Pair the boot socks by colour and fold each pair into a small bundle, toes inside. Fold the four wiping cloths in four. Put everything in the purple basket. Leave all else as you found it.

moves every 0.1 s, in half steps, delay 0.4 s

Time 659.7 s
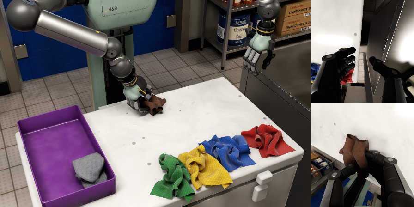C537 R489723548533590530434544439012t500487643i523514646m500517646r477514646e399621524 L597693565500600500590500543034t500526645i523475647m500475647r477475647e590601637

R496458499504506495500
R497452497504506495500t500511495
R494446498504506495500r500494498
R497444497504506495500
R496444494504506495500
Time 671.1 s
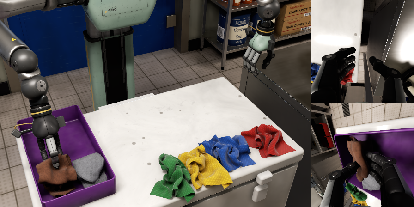C537 R424709455522586453463552577010t500488643i523512645m500516647r477512645e357626540 L596693565500600500590500543034t500526645i523475647m500475647r477475647e590601637

R494516515502500501500
R495516513504500501500
R496516509
R497516507504500501500
R497514507
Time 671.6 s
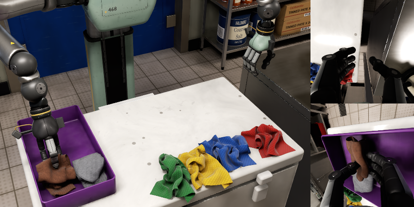C537 R421715460521587455462550578010t500488643i523512645m500516647r477512645e354629542 L596693565500600500590500543034t500526645i523475647m500475647r477475647e590601637

R498512506502500501500
R499510504502500501500
R499506502
R501504496502502501500
R505502493
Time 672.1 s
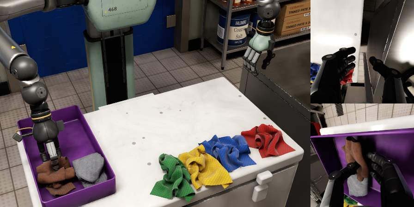C537 R420719462520588458462547580010t500488643i523512645m500516647r477512645e354630541 L596693565500600500590500543034t500526645i523475647m500475647r477475647e590601637

R507502488
R507502488
R504500491
hold
hold
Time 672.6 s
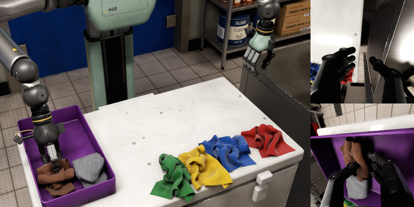C537 R421721462520589459462546580010t500488643i523512645m500516647r477512646e356630540 L596693565500600500590500543034t500526645i523475647m500475647r477475647e590601637

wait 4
R499498502
R499498504t500506497i500498499m500494497r500498499
R499496504t500494501i500508501m500503499r500508501
R499496504t500482502i500517501m500512499r500516501
R499496504t500480502i500517501m500514500r500517501
R499494504t500480501i500514500m500513500r500513500
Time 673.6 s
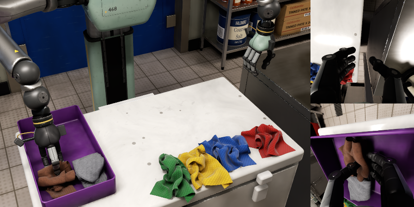C537 R422721459519589459462546580010t500488643i523512645m500517647r477512646e358630539 L596693565500600500590500543034t500526645i523475647m500475647r477475647e590601637

R500494504t500484500i500506500m500506500r500506500
R500494504t500492500m500502500
R499494504t500499500
R499494504t500501500m500499500r500499500
R500494504t500507499i500497499m500496499r500496499
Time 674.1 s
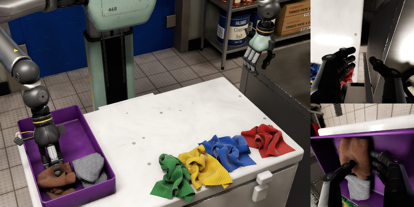C537 R421721460519589459462546581044t500469645i523530647m500531647r477530647e357630539 L596693565500600500590500543034t500526645i523475647m500475647r477475647e590601637

R500494504t500512498i500494499m500493499r500493499
R498494506t500514498i500492499m500493499r500493499
Rt500509498
R499494504t500504500i500496500m500496500r500496500
R499494504i500497500
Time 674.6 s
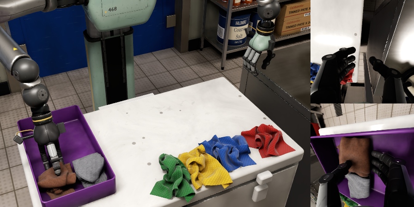C537 R421720461519589459462546580047t500465645i523531646m500531647r477530647e356630540 L596693565500600500590500543034t500526645i523475647m500475647r477475647e590601637

Rt500499501
Rt500498501
hold
Rt500498501i500500501
hold
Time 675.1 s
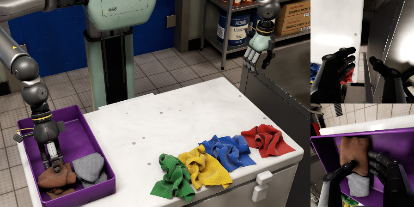C537 R421719461519589459462546580028t500477643i523523646m500523646r477522646e356630540 L596693565500600500590500543034t500526645i523475647m500475647r477475647e590601637

Rm500500501
hold
Rr500500501
R497498507
R494496515
R492492521
R491488522r500499500
R492486521500498500500t500499501i500503500m500502500r500503500
R491484518502498501500t500495501i500507500m500506500r500507500
R493476519506500502500t500493500i500509500m500508500r500509500
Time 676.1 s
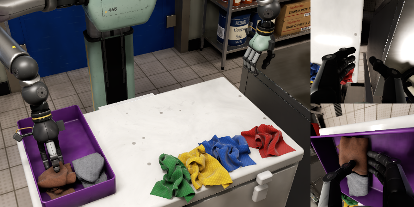C537 R420719463519589459462546581030t500475644i523522647m500522647r477522647e355630541 L596693565500600500590500543034t500526645i523475647m500475647r477475647e590601637

R495462519507500505500t500494500m500507500
R497450518509500505500e508474497
R497440518509500504500e510470495
R499440519509500504500
R502442518509500505500
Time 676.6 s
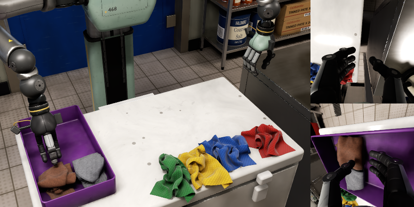C537 R418715467519590460461544581037t500471645i523527647m500527647r477527647e351629544 L596693565500600500590500543034t500526645i523475647m500475647r477475647e590601637

R503452514509500505500t500504500i500496500m500496500r500496500
R505464508509502504500t500502500i500499500m500499500r500499500
R509480510509504504500t500507498i500497499m500496499r500496499
R515488510506506502500t500502500i500498500m500497500r500497500
R521492508504508500500t500503500m500498500r500498500
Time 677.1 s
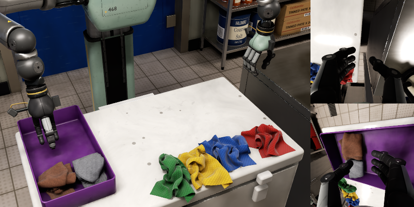C537 R418700472515593468460536584045t500468645i523531647m500531647r477531647e352623544 L596693565500600500590500543034t500526645i523475647m500475647r477475647e590601637

R525494512504510500500t500507498i500496499m500496499r500496499
R533494515504510500500t500500501i500498500m500499500r500499500
R541494516504510500500
R545496517504510500500
R551496518504510500500
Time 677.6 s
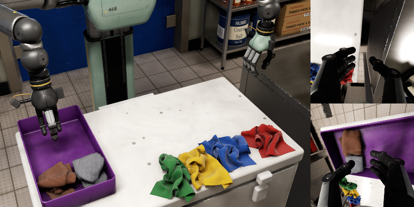C537 R422695475512596474464529589036t500473644i523527646m500527647r477526647e358619541 L596693565500600500590500543034t500526645i523475647m500475647r477475647e590601637

R557496520504510500500e549476478
R563496520504510500500e557464479
R569494522504508500500e562468479
R573494522504508500500
R575496522504510500500
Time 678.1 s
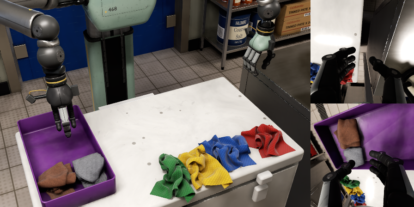C537 R432694478510597476471526592035t500473645i523526646m500526647r477526647e365617536 L596693565500600500590500543034t500526645i523475647m500475647r477475647e590601637

R581498523504510500500e578480481
R586498522505510498500e585474486
R591496520504510500500e593480487
R595498521504510500500e595492487
R601498522504510500500
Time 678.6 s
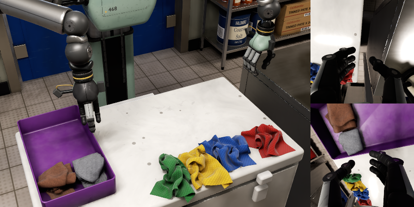C537 R451693483509598480480522596036t500472645i523526646m500526647r477526647e381610531 L597693565500600500590500543034t500526645i523475647m500475647r477475647e590601637

R578498515503508499500
R535498509
R503498503501500498500
hold
R496498500
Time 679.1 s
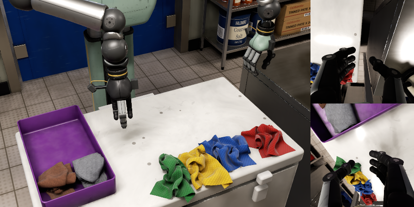C537 R479693489507598484490517598036t500472645i523526646m500526647r477526647e408606528 L597693565500600500590500543034t500526645i523475647m500475647r477475647e590601637

B503500500
B512500500
B520500500
B522500500
B515500500
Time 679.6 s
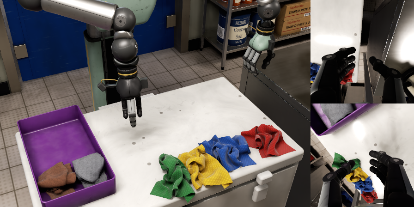C537 R481693490508598484491517598036t500472645i523526646m500526647r477526647e409606527 L596693565500600500590500543034t500526645i523475647m500475647r477475647e591601637

hold
hold
hold
hold
hold
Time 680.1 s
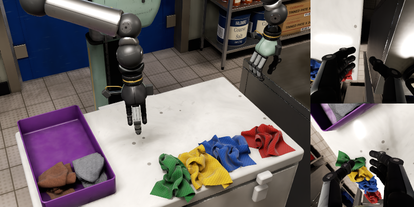C537 R486694481507599485491516598036t500472645i523526646m500526647r477526647e413606520 L601694557500600500590500543034t500526645i523475647m500475647r477475647e594601629

hold
hold
hold
hold
Rt500501499 L492496499500502500500i500501500m500501500
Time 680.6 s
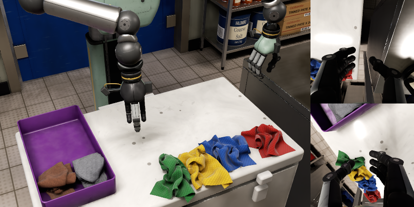C537 R485693483508598484491517598036t500472645i523526646m500526647r477526647e412606520 L600693559500600499590500543034t500526645i523475647m500475647r477475647e594601630

R488500504502496501500t500504499i500497500m500496500r500496500 L473500475500514500500t500499500r500501500
R479500505506492502500i500499500m500499500r500499500 L449502448500528500500t500495499i500503499m500503499r500503499
R473498504506490502500t500508498i500497499m500497499r500497499 L436500437500536500500t500498500i500502500m500502500r500502500
R472498506505490504500t500502500i500498500m500498500r500498500 L436500437500536500500t500497500m500502500
R472498511505490504500t500502500i500499500m500498500r500498500 L439502442500536500500t500493498i500504499m500504499r500503499e461492434
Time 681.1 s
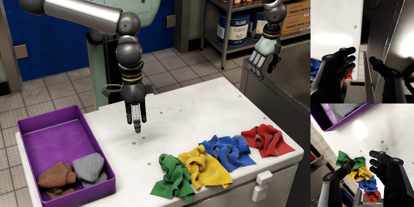C537 R485693483508598484491517598036t500473645i523526646m500526647r477526647e412606520 L600693558500600500590500543034t500526645i523475647m500475647r477475647e594601630

R476498512507492505500t500506498i500496499m500495499r500496499e496488505 L441502443500536500500t500499500i500501500m500501500r500501500
R477498510507492503500t500499500i500499500m500499500r500500501e500484506 L442502445500536500500t500501500
R477496508505490504500t500498501e498486506 L444504444498536499500t500503501e463512441
R477498508505490504500i500501501r500501501e497494503 L445506447498534499500e468522445
R479498509506490502500e497498501 L449506450499534502500
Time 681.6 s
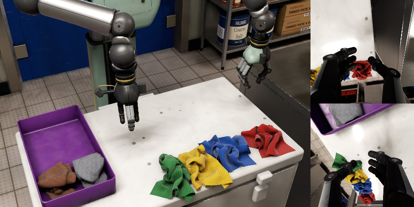C537 R478693484506599490481511598027t500478644i523523646m500522646r477522646e408605521 L584694541500600500599500510025t500521644i523479646m500479646r477478646e584598611

R477498510506490502500 L449508450499536502500
R477498510505492504500 L449508450500536500500
R479498511505492504500 L448508452500536500500
R480498512505490504500 L452506453500534500500
R479498511504492501500 L451510455498532499500e450524451
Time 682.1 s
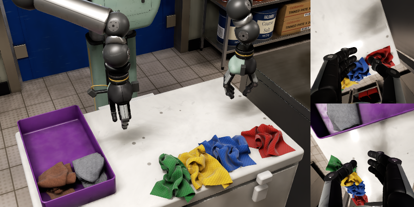C537 R473693486503600495473506596026t500477645i523522646m500521646r477522647e406602522 L571696527500600500598500481027t500523645i523479646m500478647r477478646e576601599

R478498513502494501500 L451512455498532499500e452530453
R475498514502496501500 L448516452498530499500e443528454
R475498514500496500500 L448518452498528499500
R475498514500496500500 L445522453498530499500
R476498517500496500500 L448522452496530499500e431544456
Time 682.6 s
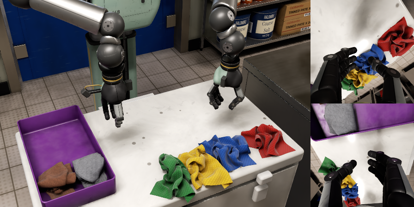C537 R467693489501600500465501594026t500477645i523522646m500521646r477522647e402602523 L556699512500600500585500447027t500523645i523479646m500478647r477478646e560605584

R479498515499496502500 L451526455496530499500e433548461
R482498514499496502500 L457526462498530499500e432552465
R484498513500496500500 L464528467498530499500e436552471
R487498510500496500500 L473528475498528499500e444548478
R493498508500496500500 L483526483498526499500e463536486
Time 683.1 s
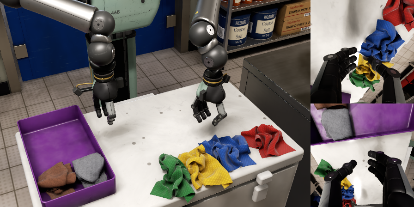C537 R460693492501600500461500592026t500477645i523522646m500521646r477522647e395602524 L541705498501600499567498426027t500523645i523479646m500478647r477478646e543614573

R498498506500496500500 L493524491498520499500e480528490
R500498504 L501524498498512499500e488528493
L504524501
L502524501
L502526501
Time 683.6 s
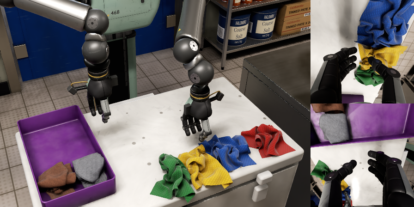C537 R457693494500600500458500591026t500477645i523522646m500521646r477522647e392601525 L534712490501600498547497412027t500523645i523479646m500478647r477478646e533622569

L501524503
L501524503
L500524504
L502524505
L502514505
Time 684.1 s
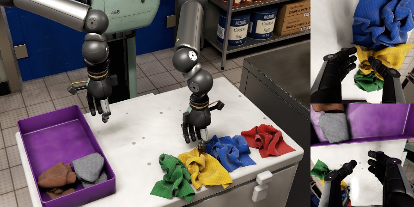C537 R456693494500600500457500590026t500477645i523522646m500521646r477522647e391601525 L534720489501600497543497410027t500523645i523479646m500478647r477478646e530629567

hold
hold
hold
hold
hold
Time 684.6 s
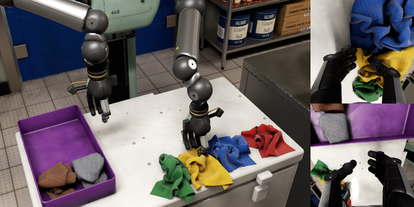C537 R457693494500600500457500590026t500477645i523522646m500521646r477522647e392601525 L534725488502600497543497410027t500523645i523479646m500478647r477478646e529633567

L505498508
hold
L505498508
L502498507
hold
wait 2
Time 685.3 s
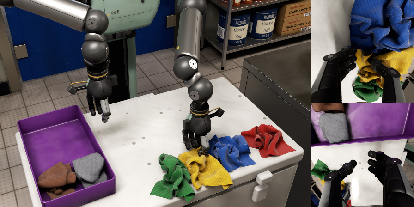C537 R457693494500600500457500590026t500477645i523522646m500521646r477522647e392601525 L535725489501600497543497410027t500523645i523479646m500478647r477478646e530633567

L502502507
hold
L500504506
L500504504
hold
L500502506
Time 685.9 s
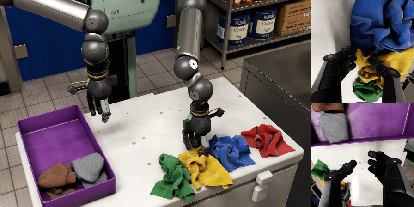C537 R456693494500600500457500590026t500477645i523522646m500521646r477522647e392601525 L535726489502600497543497410027t500523645i523479646m500478647r477478646e530633567

L500502506
L502502507
L501502509t500496499i500502500m500502500r500502500
L498502510t500492498i500504499m500504499r500504499
Lt500490497i500504499m500505499r500505499
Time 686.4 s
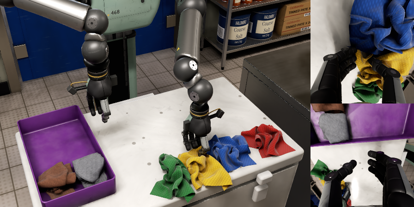C537 R456693494500600500457500590026t500477645i523522646m500521646r477522647e392601525 L535726489502600497543497410027t500523645i523479646m500478647r477478646e530634567

L499502508t500491497i500504499m500505499
L498502510r500504499
Lt500496499i500503500m500503499
L501500509t500497500m500502500r500503500
L501500509i500502500
L499502508t500498500m500502500r500502500
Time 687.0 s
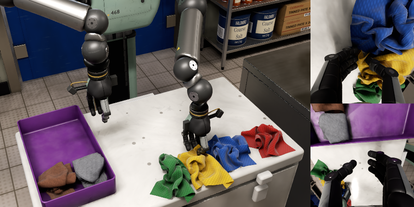C537 R457693494500600500457500590026t500477645i523522646m500521646r477522647e392601525 L534727490502600497543497410015t500515643i523483645m500483646r477482646e531633567

L499502508t500497500i500502501r500502500
L499500508m500502501r500502500
L499500508i500501501
L499502508t500497499i500501500m500502500r500502500
L499502508i500501500m500502500r500503500
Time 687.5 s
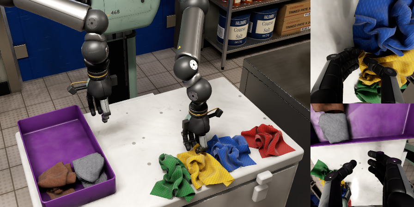C537 R456693494500600500457500590026t500477645i523522646m500521646r477522647e392601525 L534727491502600497543497410006t500511642i523487644m500487645r477486645e532632567

Lt500497499
hold
Li500500501
Lm500502500
hold
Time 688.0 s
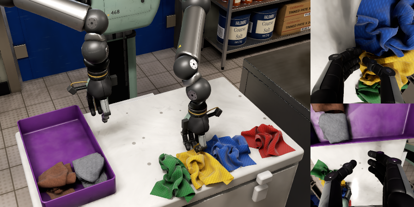C537 R456693494500600500457500590026t500477645i523522646m500521646r477522647e392601525 L534727492502600497543497410001t500509642i523491644m500490645r477489645e534631568

Lt500496499i500501500r500501500
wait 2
L500494506m500503500r500501500
L500490506t500496499
L499484508t500496499i500501500r500502500e500502500
L500480511e504500501
L500476511m500504498
L498474512498500499500t500496498i500501500m500505498
L496470516i500501500r500501499
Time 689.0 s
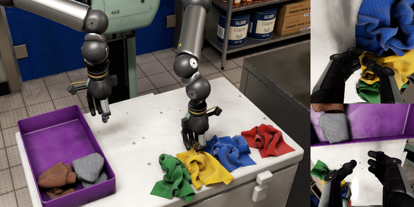C537 R457693494500600500457500590026t500477645i523522646m500521646r477522647e392601525 L533726492502600497543497410000t500508642i523492645m500490646r477491645e534630568

L496466522498502499500
L495460524
L494458528498502499500
L493460529498502499500
L493460529498502499500
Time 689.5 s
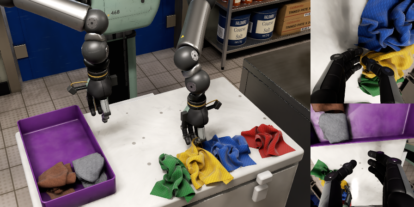C537 R457693494500600500457500590026t500477645i523522646m500521646r477522647e392601525 L533720494502600496543496410000t500507642i523493645m500490646r477493645e539625569

L492464531498502499500
L491468533498502499500
L493472534498502499500
L495478535498502499500
L496484537498504499500
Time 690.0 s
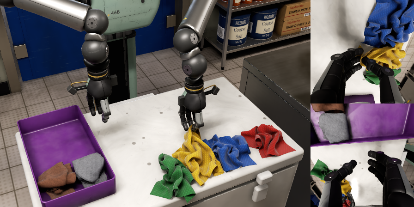C537 R457693494500600500457500590026t500477645i523522646m500521646r477522647e391601525 L531709500503600494541493409000t500507642i523494645m500490646r477494644e547615574

L496486544498504499500
L501486548498504499500
L503486553499504497500
L504488555499506497500
L506490556498506499500
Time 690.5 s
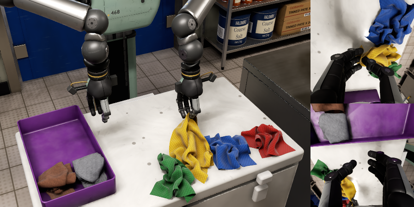C537 R456693494500600500457500590026t500477645i523522646m500521646r477522647e391601525 L529703510504600491538490408000t500507642i523494645m500490646r477494644e557607581

L510492557498506499500
L510492557
L509494555498504499500
L510496553498506499500
L510498551e524492526
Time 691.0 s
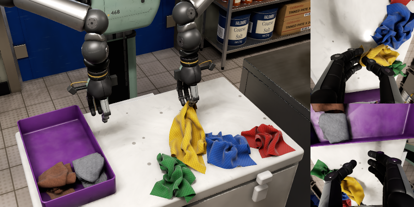C537 R456693494500600500457500590026t500477645i523522646m500521646r477522647e391601525 L529700522505599489534488407000t500507642i523494645m500490646r477494644e565604587

L510500547500504500500
L509504544
L511506545497504501500
L511508545
L511512545497504501500
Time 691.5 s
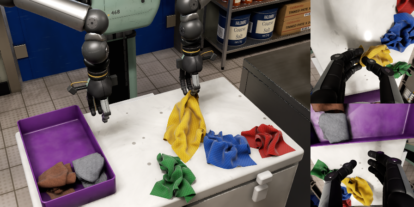C537 R457693494500600500457500590026t500477645i523522646m500521646r477522647e392601525 L532699536505599487530486406000t500507642i523494645m500490646r477494644e574602596

L511514543
L511518543500504500500
L511520543500504500500
L514522542497502501500
L514524542497502501500
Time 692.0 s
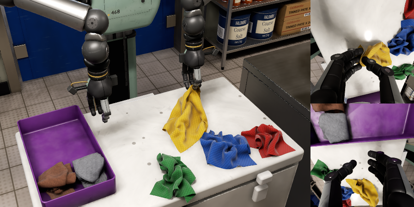C537 R457693494500600500457500590026t500477645i523522646m500521646r477522647e392601525 L534701547504599485527484405000t500507642i523494645m500490646r477494644e581602604

L513522537497504501500
L508512524e509506514
hold
hold
hold
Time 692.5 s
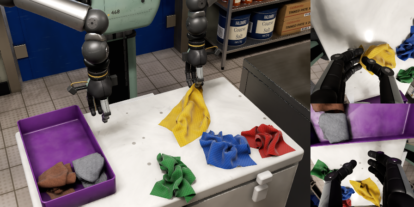C537 R457693494500600500457500590026t500477645i523522646m500521646r477522647e392601525 L538708559503599483524483404000t500507642i523494645m500490646r477494644e589607613

hold
hold
L500500500
hold
hold
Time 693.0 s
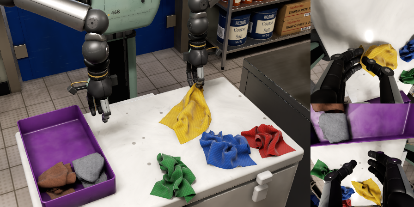C537 R457693494500600500457500590026t500477645i523522646m500521646r477522647e392601525 L539709561503598483523483404000t500507642i523494645m500490646r477494644e590607613

hold
L499498502
R518502515500496500500
R551508541500490500500
R573514556500486500500
R578516560500484500500
R575518557500484500500
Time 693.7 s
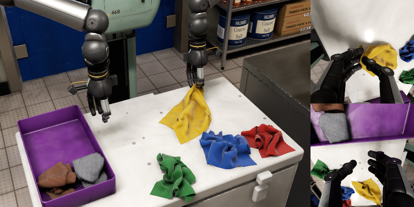C537 R457693494500600500457500590026t500477645i523522646m500521646r477522647e392601525 L539709561503598483523482404000t500507642i523494645m500490646r477494644e590607613

R570520553500484500500e569502494
R565520549500484500500e568502496
R559520546500484500500e563506498
R556522543501484498500
R551524539501484498500
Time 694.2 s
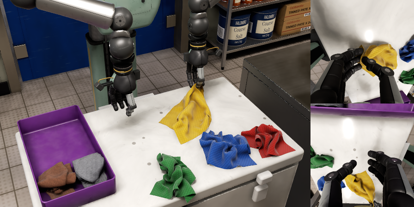C537 R476698508500600500445500583026t500477645i523522646m500521646r477522647e405602522 L539709561503598483523482404000t500507642i523494645m500490646r477494644e590607613

R547522533500484500500
R544524530500484500500
R541526527500486500500
R538528523501486498500
R533528521501488498500
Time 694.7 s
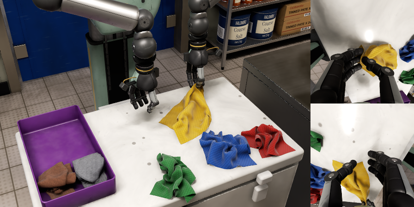C537 R493705520500600500432500573026t500477645i523522646m500521646r477522647e425605522 L539709561503598483523482404000t500507642i523494645m500490646r477494644e590607613

R530530518500492500500
R527532515500494500500
R525534514
R519534512499498497500
R510528506498498499500
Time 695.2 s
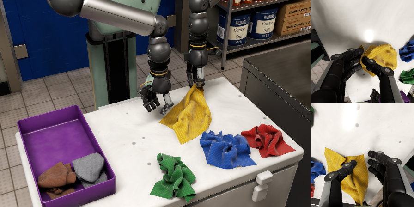C537 R503712526500600501424499565026t500477645i523522646m500521646r477522647e434608523 L539709561503598483523482404000t500507642i523494645m500490646r477494644e590607613

R501526503500498500500e515512501
R497522503
R499518504
R497516501
R498510499
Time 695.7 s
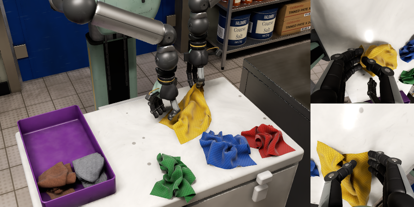C537 R508721528499600500422500563026t500477645i523522646m500521646r477522647e442614523 L539709561503598483523482404000t500507642i523494645m500490646r477494644e590607613

R497504501
hold
L497498501
hold
hold
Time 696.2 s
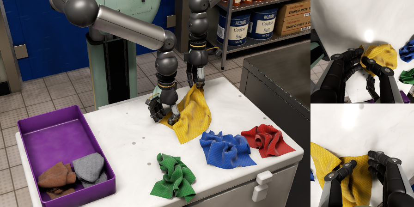C537 R508725528500600501422499563026t500477645i523522646m500521646r477522647e444617523 L539709561503598483523482404000t500507642i523494645m500490646r477494644e590607613

hold
R496498499
hold
R497500501
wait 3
R497500501
